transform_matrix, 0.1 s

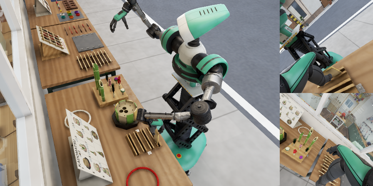R 323 -501 468, 0 0 -100, 100 0 0, 96, tips 15 -12 123, 21 106 124, 4 106 125, -13 107 122, -28 104 102. L 381 225 106, 1 0 -100, 100 1 1, 26, tips 15 -27 124, 24 -67 126, 6 -67 126, -10 -40 66, -21 -39 60. Base. Camera 846 971 1241, -31 -67 -67, -91 42 0
right matrix: -0.001 1.000 -0.001 0.323 1.000 0.001 0.003 -0.501 0.003 -0.001 -1.000 0.468; gripper: 0.096; thumb: 0.015 -0.012 0.123; index: 0.021 0.106 0.124; middle: 0.004 0.106 0.125; ring: -0.013 0.107 0.122; little: -0.028 0.104 0.102
left matrix: -0.014 1.000 0.009 0.381 1.000 0.014 0.001 0.225 0.001 0.009 -1.000 0.106; gripper: 0.026; thumb: 0.015 -0.027 0.124; index: 0.024 -0.067 0.126; middle: 0.006 -0.067 0.126; ring: -0.010 -0.040 0.066; little: -0.021 -0.039 0.060
base: 0.000 0.000 0.000

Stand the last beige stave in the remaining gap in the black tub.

left matrix: -0.014 1.000 0.010 0.381 1.000 0.014 0.001 0.225 0.000 0.010 -1.000 0.106; gripper: 0.021; thumb: 0.015 -0.030 0.124; index: 0.024 -0.064 0.125; middle: 0.006 -0.063 0.126
base: 0.000 0.000 -0.001
